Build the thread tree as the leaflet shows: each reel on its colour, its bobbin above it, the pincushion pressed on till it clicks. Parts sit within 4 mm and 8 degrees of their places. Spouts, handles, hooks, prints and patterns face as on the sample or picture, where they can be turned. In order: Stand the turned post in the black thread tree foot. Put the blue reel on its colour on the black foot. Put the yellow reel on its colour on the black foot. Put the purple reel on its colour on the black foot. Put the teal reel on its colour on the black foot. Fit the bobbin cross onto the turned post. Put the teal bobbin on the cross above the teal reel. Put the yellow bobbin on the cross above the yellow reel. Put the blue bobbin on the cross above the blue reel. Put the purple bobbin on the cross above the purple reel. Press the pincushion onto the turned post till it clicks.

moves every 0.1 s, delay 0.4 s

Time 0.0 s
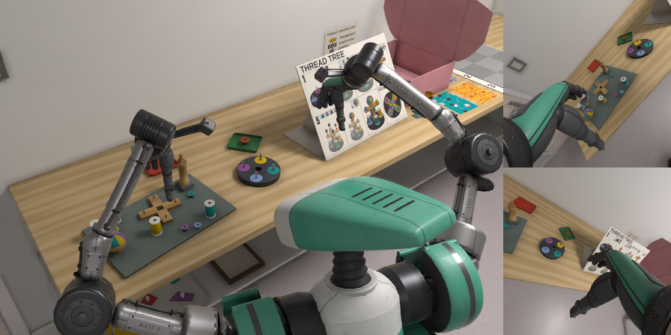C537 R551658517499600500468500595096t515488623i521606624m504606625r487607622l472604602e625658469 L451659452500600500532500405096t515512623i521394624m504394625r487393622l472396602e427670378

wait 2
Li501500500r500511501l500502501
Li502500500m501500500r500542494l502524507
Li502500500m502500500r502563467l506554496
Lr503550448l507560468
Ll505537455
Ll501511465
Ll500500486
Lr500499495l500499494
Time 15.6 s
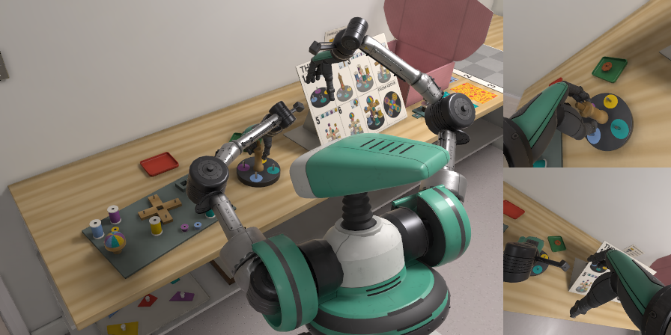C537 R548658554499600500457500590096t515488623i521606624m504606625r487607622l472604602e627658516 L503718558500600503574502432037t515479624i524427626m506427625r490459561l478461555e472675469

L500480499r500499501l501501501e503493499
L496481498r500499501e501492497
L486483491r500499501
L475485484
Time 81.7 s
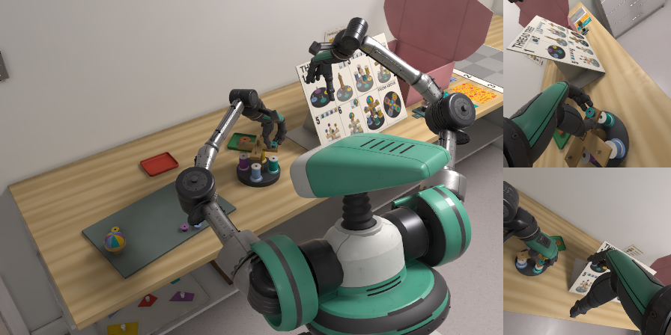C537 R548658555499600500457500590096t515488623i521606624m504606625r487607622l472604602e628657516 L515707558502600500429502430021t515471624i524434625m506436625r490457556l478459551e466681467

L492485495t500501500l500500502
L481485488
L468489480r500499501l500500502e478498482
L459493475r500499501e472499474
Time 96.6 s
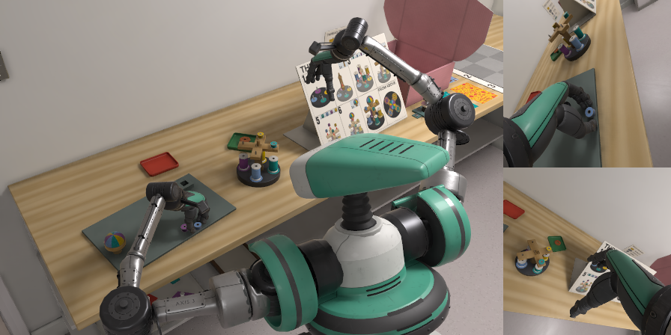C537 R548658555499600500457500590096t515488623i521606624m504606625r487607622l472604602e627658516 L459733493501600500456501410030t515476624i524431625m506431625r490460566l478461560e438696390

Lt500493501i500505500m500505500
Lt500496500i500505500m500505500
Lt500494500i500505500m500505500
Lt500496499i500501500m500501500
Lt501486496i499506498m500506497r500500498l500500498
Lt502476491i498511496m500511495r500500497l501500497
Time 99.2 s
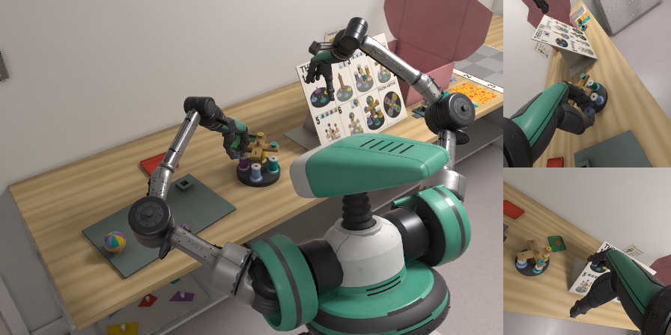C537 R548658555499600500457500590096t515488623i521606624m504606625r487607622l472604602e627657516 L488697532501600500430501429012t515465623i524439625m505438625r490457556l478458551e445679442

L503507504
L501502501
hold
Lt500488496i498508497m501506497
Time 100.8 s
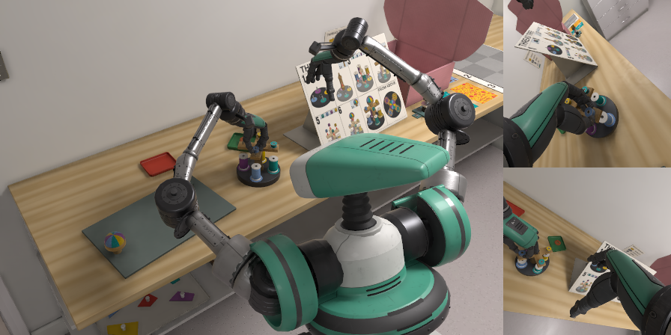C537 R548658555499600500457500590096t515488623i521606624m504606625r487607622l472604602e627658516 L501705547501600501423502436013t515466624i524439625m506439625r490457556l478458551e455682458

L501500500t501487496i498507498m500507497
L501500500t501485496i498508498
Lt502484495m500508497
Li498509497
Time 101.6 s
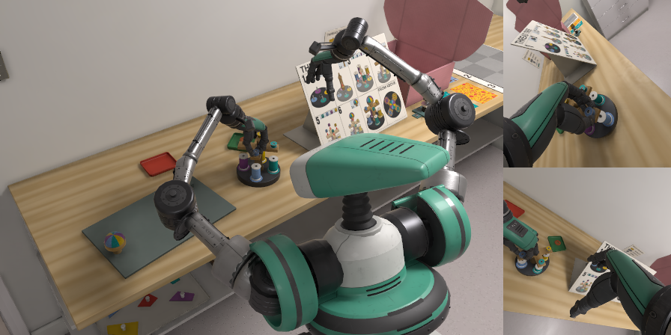C537 R548658555499600500457500590096t515488623i521606624m504606625r487607622l472604602e627658516 L501708547501600501423502436012t515466624i524439625m506439625r490457556l478458551e455683457

Lt500501500i500498500m500498500
L500500500t500502500i500498500m500497500
Lt500503500i500496500m500496500
Lt500503500
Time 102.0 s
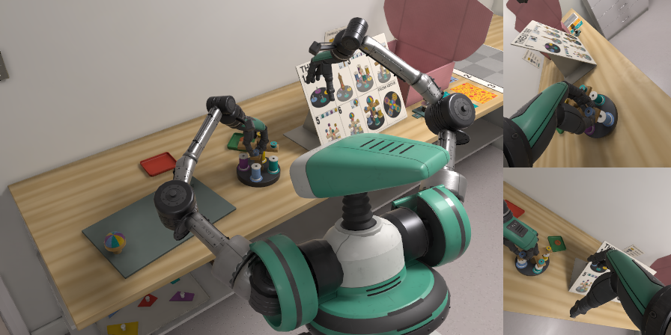C537 R548658555499600500457500590096t515488623i521606624m504606625r487607622l472604602e627658516 L501708547501600501423502436014t515467624i524438625m506438625r490457556l478458551e455683457

L500500499i500499500
hold
hold
L500495500
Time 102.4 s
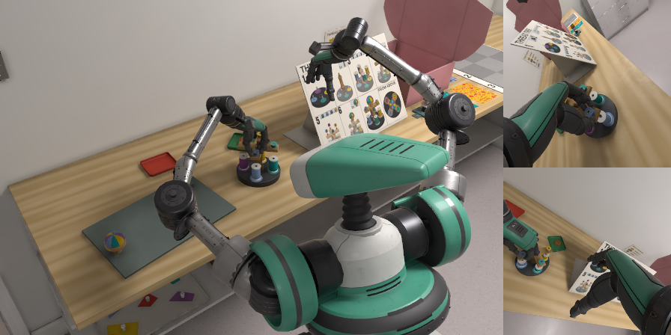C537 R548658555499600500457500590096t515488623i521606624m504606625r487607622l472604602e627658516 L501708547501600501423502436019t515469624i525435625m506435625r490457556l478458551e455683457

L499489499e502492500
L494484492t500501500r500501502l500501501e497491494
L486484484t500502500i500499500r500502503l500501504e490494486
L476490474t500504500i499497500m500498500r500502506l500501503e482500477
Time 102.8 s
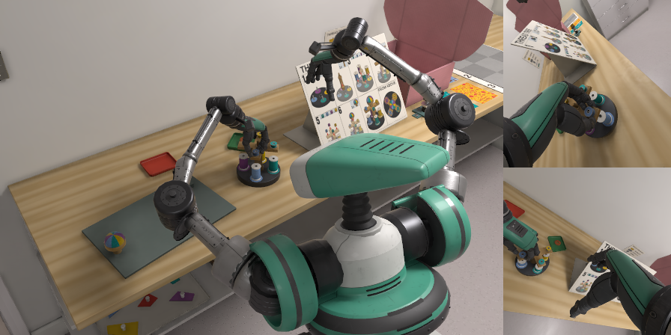C537 R548658555499600500457500590096t515488623i521606624m504606625r487607622l472604602e627658516 L501708547501600501423502436022t515471624i525434625m506434625r490457556l478458551e455683457

L468496467t500504500l501501505e477504469
L465501463500501500500m500498500r500500504e476507464
L465505462r500500502l500500503e478509463
L466508462r500500502l500500502e481509463
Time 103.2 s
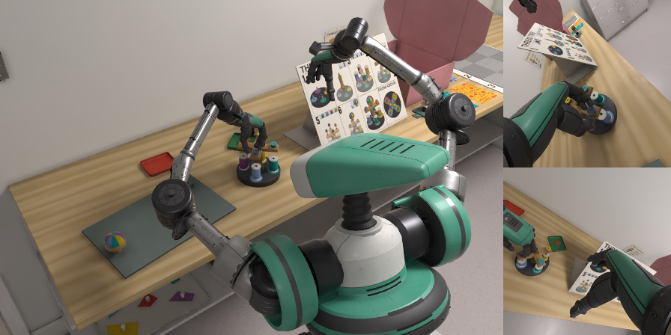C537 R548658555499600500457500590096t515488623i521606624m504606625r487607622l472604602e627658516 L498703544501600501423502436023t515472624i525434625m506433625r490458558l478459552e453681455

L466510463499500500500r500500502
L466511463
L466514463r500501501l501500501
L467516465
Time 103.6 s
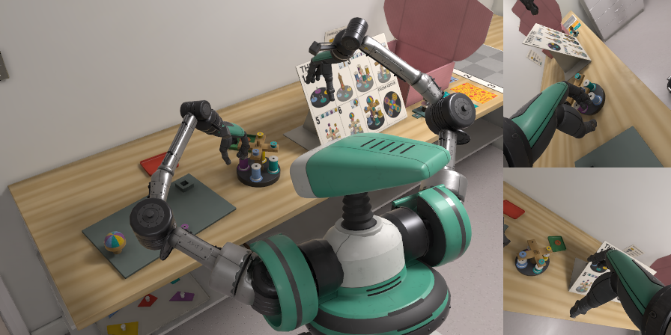C537 R548658554499600500457500590096t515488623i521606624m504606625r487607622l472604602e628658516 L484703529501600502422502437029t515475624i524431625m506431625r490459563l478460557e443683439

L467519465499500501500r500501501l501501501
L469522466
L471525468
L475528474
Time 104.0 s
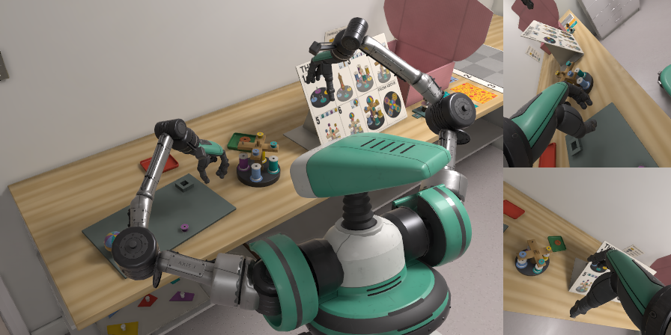C537 R548658554499600500457500590096t515488623i521606624m504606625r487607622l472604602e628657515 L469708513501600501422502437030t515475624i524431625m506431625r490459565l478460559e437689422

L481529480
L489525488
L495518494
L498509498
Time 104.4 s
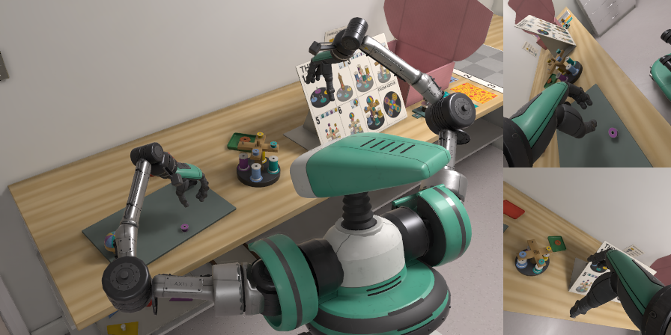C537 R548658554499600500457500590096t515488623i521606624m504606625r487607622l472604602e628657515 L455717498501600501422501437030t515475624i524431625m506431625r490460566l479461560e436693406

L499503499
hold
hold
hold
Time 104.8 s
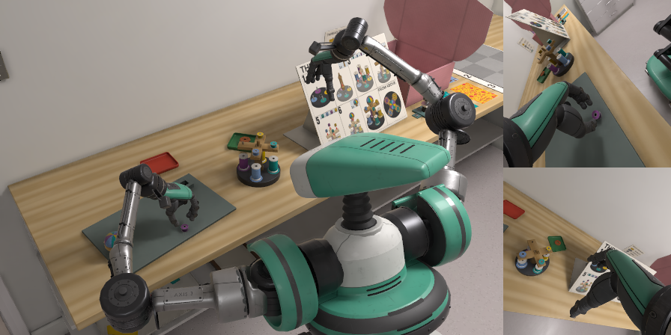C537 R548658555499600500457500590096t515488623i521606624m504606625r487607622l472604602e628657515 L450728492501600501422501437030t515475624i524431625m506431625r490460566l479461560e436696398

L501501500
L501503499
L501505499499500501500
L501505499
L501505499
L500505499
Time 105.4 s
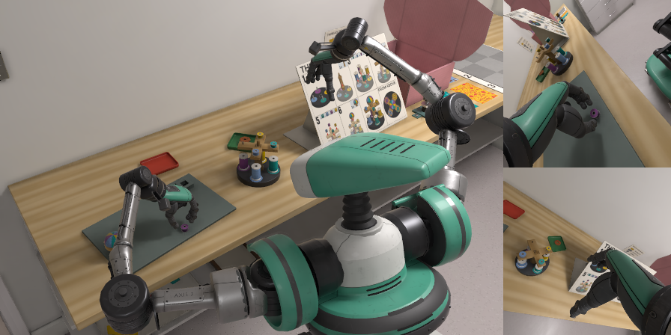C537 R548658555499600500457500590096t515488623i521606624m504606625r487607622l472604602e628657515 L450729492500600500422501437030t515475624i524431625m506431625r490460566l479461560e436696398

L500505500
L500505500
hold
hold
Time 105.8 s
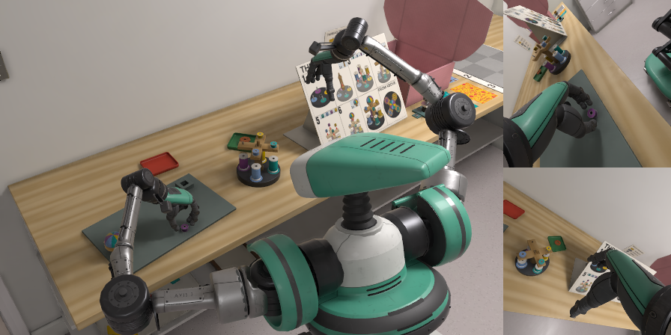C537 R548658555499600500457500590096t515488623i521606624m504606625r487607622l472604602e628657515 L450731491500600499422499437030t515475624i524431625m506431625r490460566l479461560e436696397

hold
Lt500496500i500504500m500504500
Li500505500m500505500
Lt500496500i500505500m500505500
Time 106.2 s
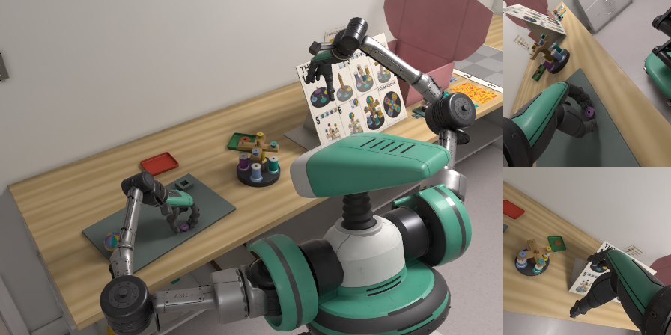C537 R548658555499600500457500590096t515488623i521606624m504606625r487607622l472604602e628657515 L450733491500600499422499437030t515475624i524431625m506431625r490460566l479461560e436696397

Lt500496500i500505500m500505500
Li500504500m500504500
Lt500497500
hold
Lt501486496i499507498m500506497r500499498l500499498
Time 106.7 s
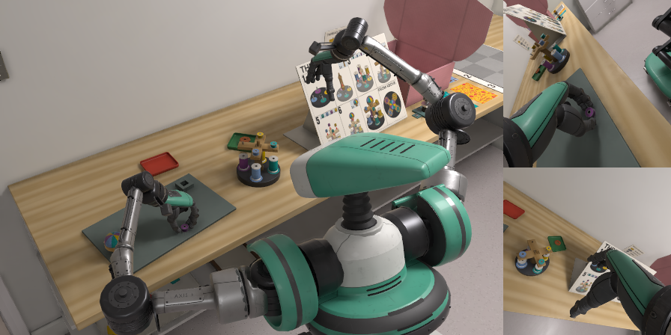C537 R548658555499600500457500590096t515488623i521606624m504606625r487607622l472604602e628657515 L450733491500600500422499437021t515472624i524436625m506435625r490460566l479461560e437696397

L501497500t502476491i498512496m500511495r500500497l500500497
L501490501t502479492i498511496m500510496r500500497l501500497
L502479503t502485495i498510497m499508497r500500497l501500497
L505468508t501489497i499509497m499506498r500500497e498491512
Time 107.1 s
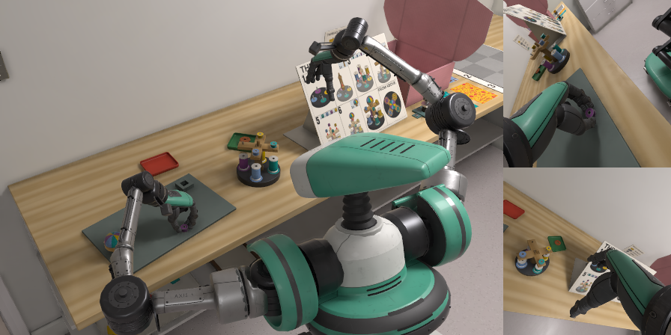C537 R548658555499600500457500590096t515488623i521606624m504606625r487607622l472604602e628657515 L450733491500600500422499437016t515470624i524438626m506439625r490460566l479461560e437696397

L510460515t501490497i499508497r500500497l500500498
L515458524t501491498i499507498m500504499r500500497l500500498
L519462532l500499498
L522467538t501491498i499505499m500503499r500499497l500499498
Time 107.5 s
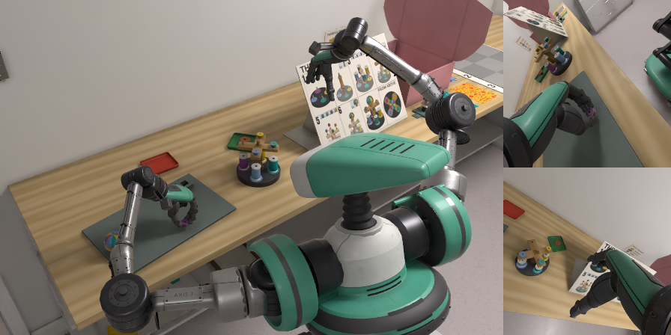C537 R548658554499600500457500590096t515488623i521606624m504606625r487607622l472604602e628657515 L450727492500600500422499437013t515467624i523439626m506440625r490460562l479461556e436696398

L525472541501500500500t501492498l500499498
L527478543e510484546
L527481544m500503499r500499499l500499499e514484546
L527484545501500500500e517486544
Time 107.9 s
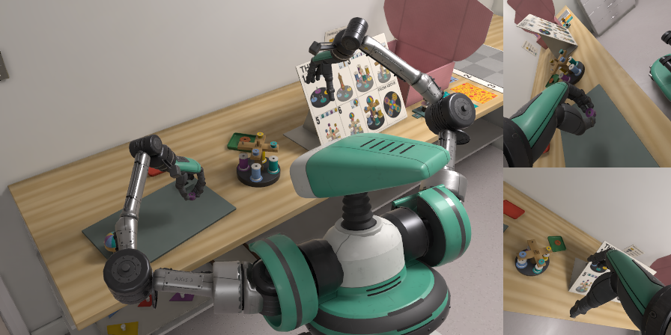C537 R548658554499600500457500590096t515488623i521606624m504606625r487607622l472604602e628657516 L457710504500600499422499437014t515469624i524439625m506440625r490460559l479460553e436691411

L528488546t501493498m500502499r500498499e521488545
L528492547t501494498i499504498e525490545
L528493547r500499500e529490542
L528498546t501493498l500500501e533492541
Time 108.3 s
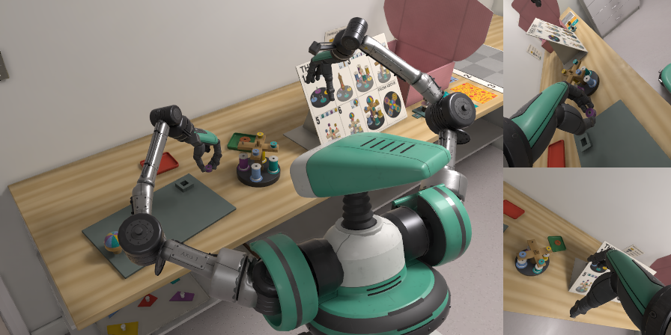C537 R548658554499600500457500590096t515488623i521606624m504606625r487607622l472604602e628657515 L468701523500600500422500437014t515469624i524439626m506440625r490459557l478459551e440685431

L527501545501500500500t501489497i499506498m500504498e537493540
L525505542t501484495i499509497m500506497
L520509534t501483495m500507497l501500499
L512512522i499510497r499500499
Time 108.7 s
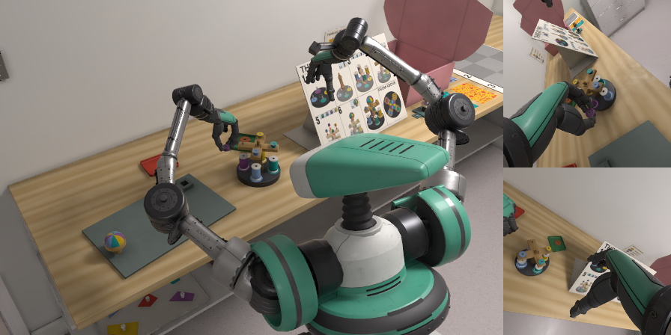C537 R548658555499600500457500590096t515488623i521606624m504606625r487607622l472604602e627658516 L480697543500600500422500437015t515469624i524439625m506440625r490457556l478459551e451680451

L505511512
L501506504t501489497i498507498m499504498
Lt501491498i498506499m499503499l500499500
Lt501492498m500503499
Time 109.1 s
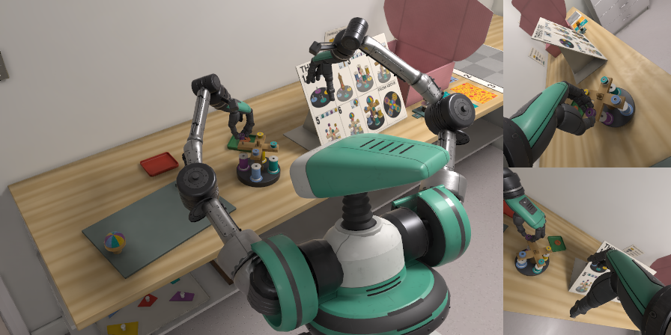C537 R548658555499600500457500590096t515488623i521606624m504606625r487607622l472604602e627658516 L490700559500600500422500437013t515468624i524439625m506441625r490457557l478459551e467678467

Li499506498
L500500500t501493498i499505498m500502499
L499502501500500499500t501494498i499504498l500501500
L499504501r500500501l500501501
